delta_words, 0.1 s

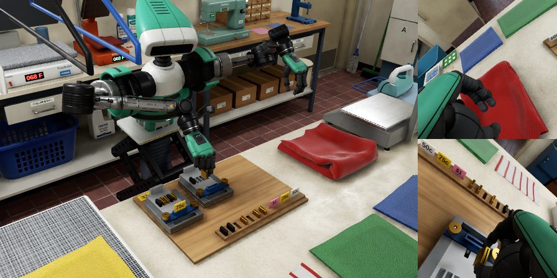R 2 769 1141, 1 100 0, 59 -1 -81, 14, tips 15 26 124, 15 65 125, 7 45 63, -10 42 56, -22 42 51. L 333 606 1464, 1 100 -1, -67 1 74, 24, tips 15 -28 124, 24 -66 125, 7 -66 125, -10 -40 66, -22 -39 60. Base. Camera 870, 1 49 87, 100 -2 0

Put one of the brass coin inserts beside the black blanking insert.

R left 26 down 10 away 28 tipleft 1 close 14t501515496i502486496m500499500r500500501l500500500 L right 0 tipaway 0t500500500i500499500r500500500l500500500 B500500500
